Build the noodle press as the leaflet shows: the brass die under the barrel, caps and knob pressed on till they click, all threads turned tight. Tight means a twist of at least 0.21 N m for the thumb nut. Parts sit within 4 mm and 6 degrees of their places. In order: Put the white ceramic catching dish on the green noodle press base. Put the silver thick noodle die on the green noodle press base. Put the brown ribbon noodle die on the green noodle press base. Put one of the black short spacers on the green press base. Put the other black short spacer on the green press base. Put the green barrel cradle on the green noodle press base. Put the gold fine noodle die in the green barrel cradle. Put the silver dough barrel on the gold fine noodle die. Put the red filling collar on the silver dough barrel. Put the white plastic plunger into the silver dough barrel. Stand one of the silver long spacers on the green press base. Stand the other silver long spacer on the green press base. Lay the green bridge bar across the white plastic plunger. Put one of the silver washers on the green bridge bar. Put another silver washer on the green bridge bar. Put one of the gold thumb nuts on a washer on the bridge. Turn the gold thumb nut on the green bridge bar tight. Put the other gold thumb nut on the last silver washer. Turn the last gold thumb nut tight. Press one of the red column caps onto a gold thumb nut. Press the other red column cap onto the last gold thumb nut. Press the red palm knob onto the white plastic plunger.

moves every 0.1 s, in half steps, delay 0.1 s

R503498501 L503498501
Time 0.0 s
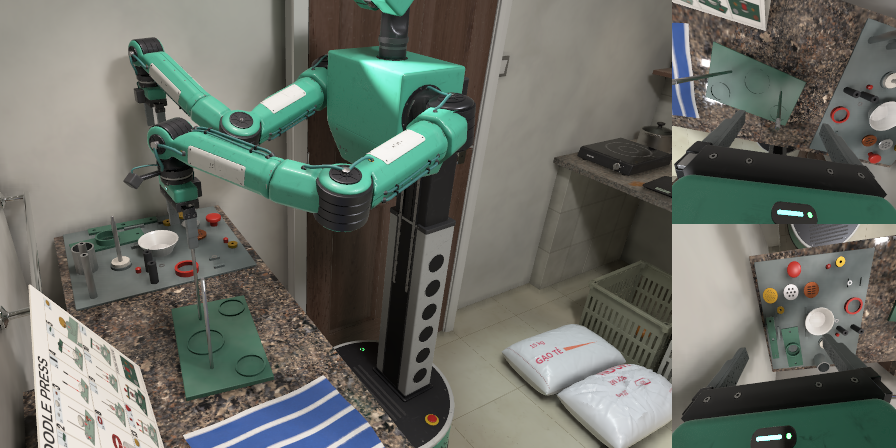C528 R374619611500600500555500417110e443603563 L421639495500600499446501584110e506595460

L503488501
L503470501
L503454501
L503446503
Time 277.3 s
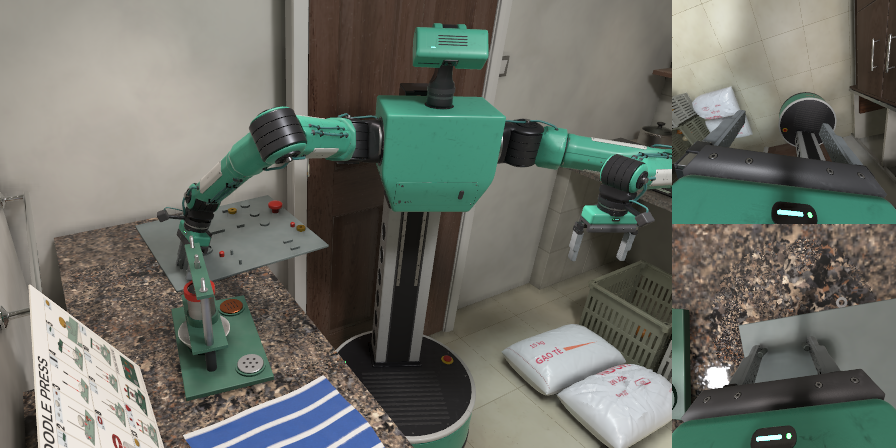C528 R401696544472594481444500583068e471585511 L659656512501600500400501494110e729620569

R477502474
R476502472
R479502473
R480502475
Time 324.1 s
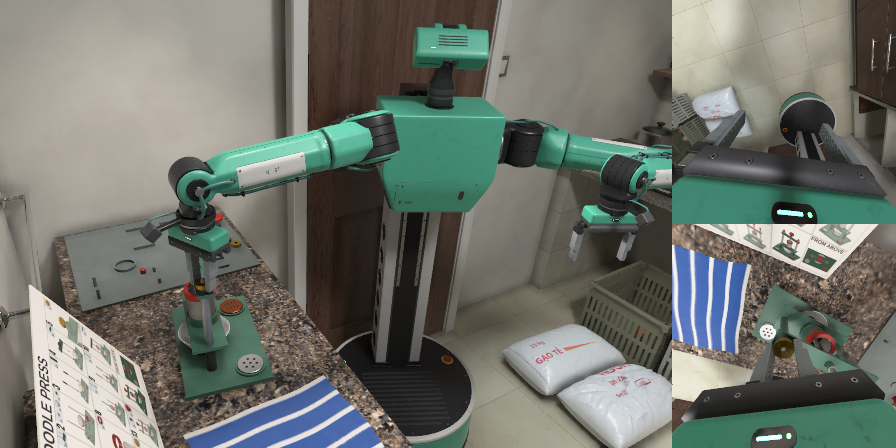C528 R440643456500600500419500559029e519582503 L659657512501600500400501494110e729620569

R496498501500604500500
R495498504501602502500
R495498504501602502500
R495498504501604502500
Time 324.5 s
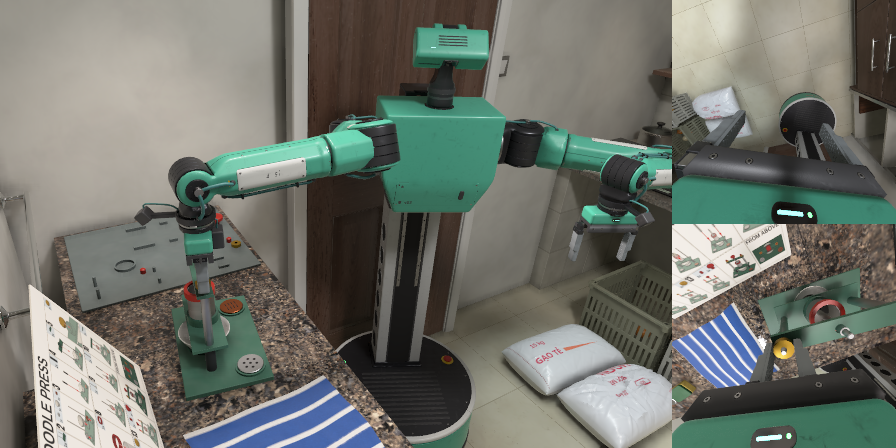C528 R440643456500600500484500599029e520586502 L659657512501600500400501494110e729620569

R495496504501604502500
R495496504501604502500
R495496504501604502500e499514496
R495496504500602500500
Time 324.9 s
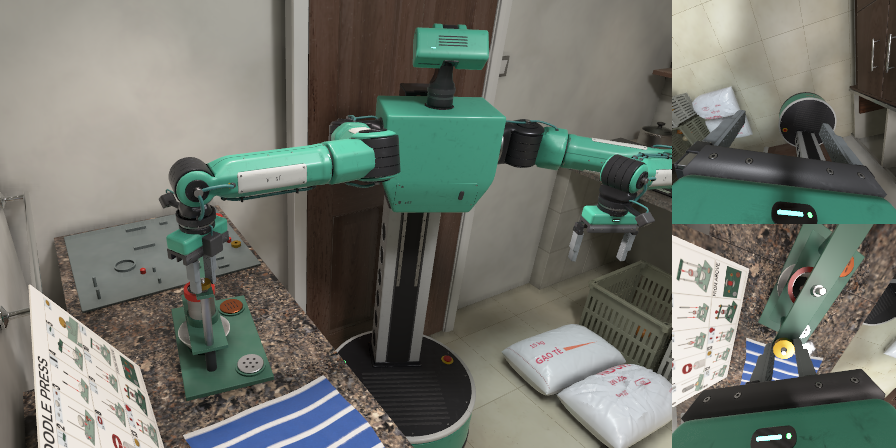C528 R440643456500600500559500581029e521590501 L659657512501600500400501494110e729620569

R495496506500602500500
R495496506501604502500
R495496506501604502500
R495496506500602500500
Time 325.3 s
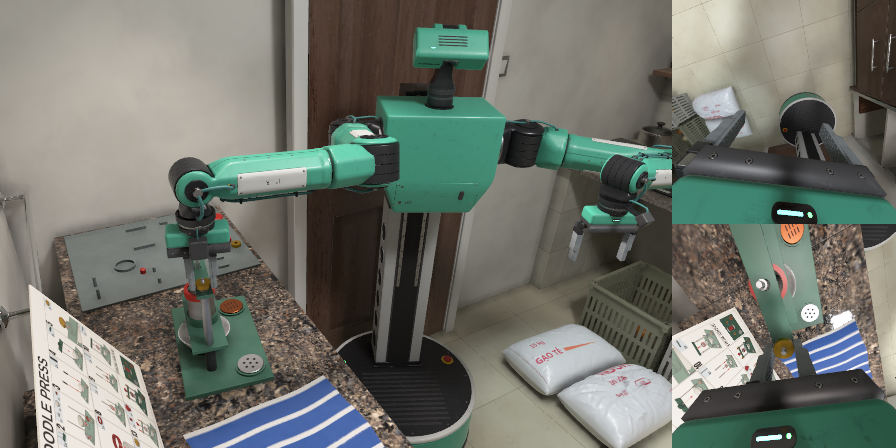C528 R440643456500600500599500516029e521593500 L659657512501600500400501494110e729620569

R495496506500602500500
R495496506501604502500
R497496505501596502500
R497496505500560500500
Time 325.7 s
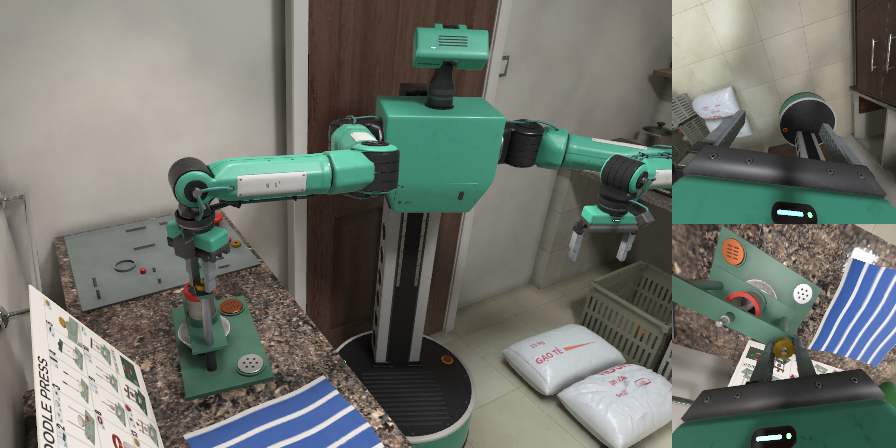C528 R439643456500600500582500442029e521596499 L659657512501600500400501494110e729620569

hold
R497496505501504502500
hold
hold
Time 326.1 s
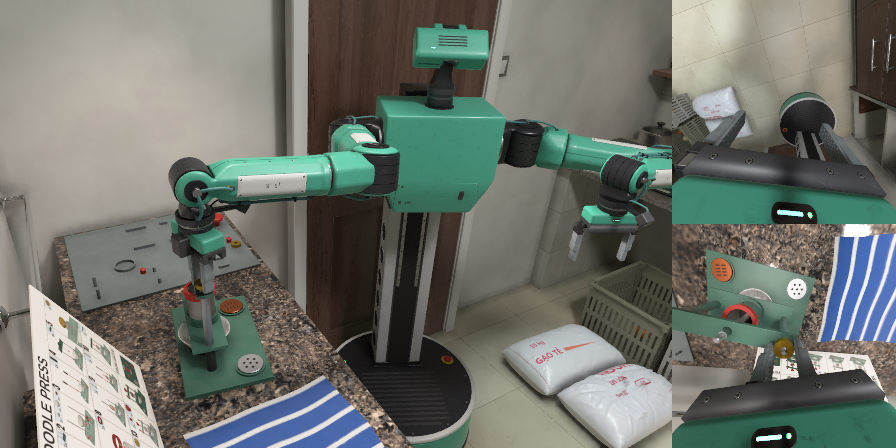C528 R439643456500600500570500429029e521597499 L659657512501600500400501494110e729620569

R499498503500500500500
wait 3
R497496505500454500511
R497496505500408500500
R497496505500392500500
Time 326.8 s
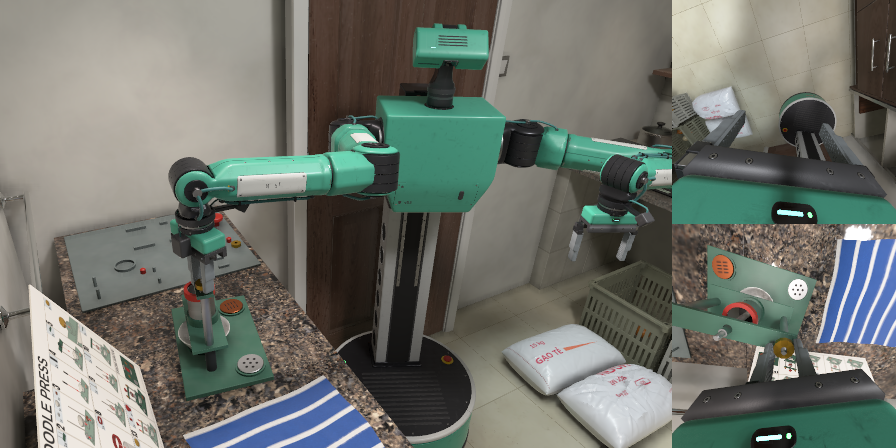C528 R439643456500600500579500439037e521597499 L659657512501600500400501494110e729620569

R499498503500392500500
R499500503500394500500
R499500503501392502500
R499500503501392502500e497482503
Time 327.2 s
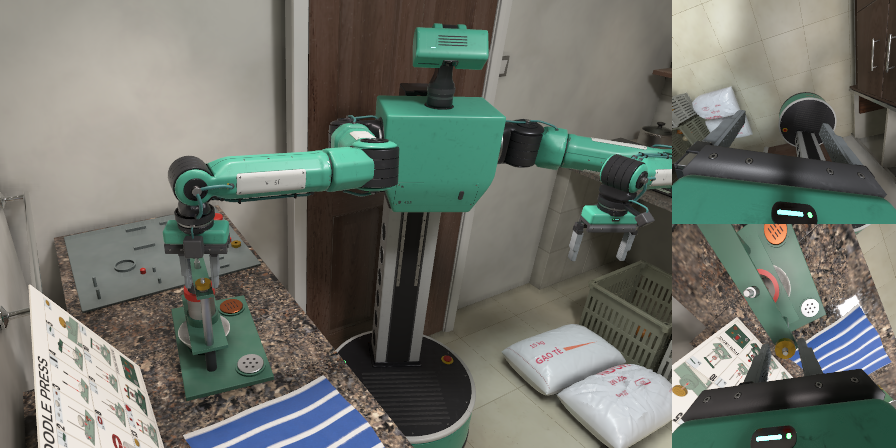C528 R439643456500600500599500515040e521595500 L659657512501600500400501494110e729620569

R501498502500394500500
R501496502500392500500
R499500503500392500500
R499500503500392500500
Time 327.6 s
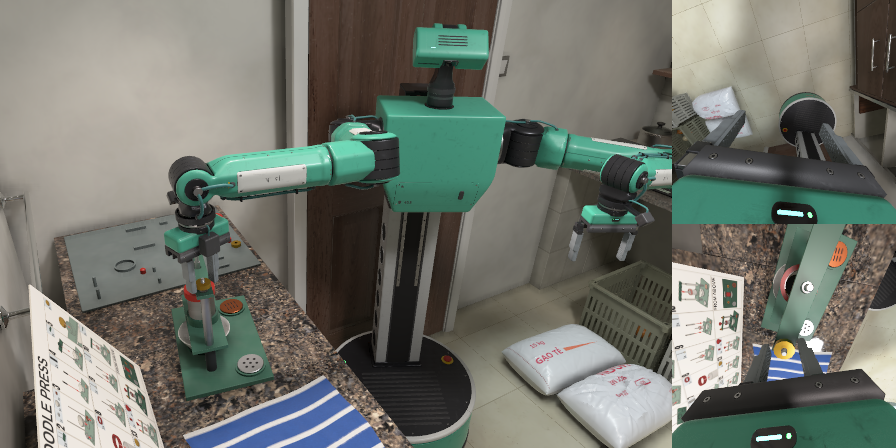C528 R439643456500600500557500582040e521591501 L659657512501600500400501494110e729620569

R499498503500394500500
R499498503500394500500
R499498503500392500500
R499498503500392500500e494482506
